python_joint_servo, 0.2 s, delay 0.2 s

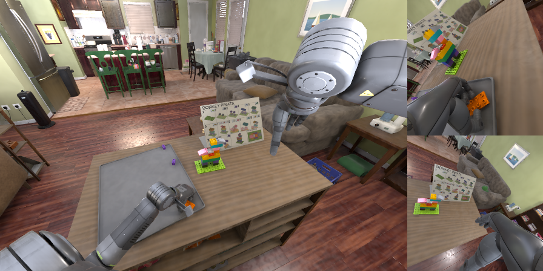R joints 114 18 -83 102 -101 96 -98, 436 7 427, 0 0 -100, 100 0 0, 96, tips 15 -12 123, 21 106 124, 4 106 125, -13 107 122, -28 104 102. L joints -9 25 -3 118 20 -69 8, 375 265 6, 0 0 -100, -99 12 0, 16, tips 17 -25 107, 17 -67 108, 6 -44 72, -10 -40 63, -21 -39 57. Torso joints 373. Base. Camera 71 39 661, 73 35 -59, 43 -90 0
right.servo_j([1.996, 0.313, -1.445, 1.775, -1.767, 1.669, -1.702])
right.gripper.move(0.096)
right.move_thumb(0.015, -0.012, 0.123)
right.move_index(0.021, 0.106, 0.124)
right.move_middle(0.004, 0.106, 0.125)
right.move_ring(-0.013, 0.107, 0.122)
right.move_little(-0.028, 0.104, 0.102)
left.servo_j([-0.153, 0.430, -0.057, 2.066, 0.343, -1.203, 0.139])
left.gripper.move(0.016)
left.move_thumb(0.017, -0.025, 0.107)
left.move_index(0.017, -0.067, 0.108)
left.move_middle(0.006, -0.044, 0.072)
left.move_ring(-0.010, -0.040, 0.063)
left.move_little(-0.021, -0.039, 0.057)
torso.move(0.373)
base.move(0.000, 0.000, 0.000)

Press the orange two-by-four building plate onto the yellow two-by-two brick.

left.servo_j([-0.070, 0.467, -0.046, 2.130, 0.409, -1.336, 0.147])
left.gripper.move(0.001)
left.move_thumb(0.017, -0.032, 0.104)
left.move_index(0.019, -0.057, 0.104)
left.move_middle(0.006, -0.044, 0.067)
left.move_ring(-0.010, -0.040, 0.059)
left.move_little(-0.021, -0.040, 0.054)
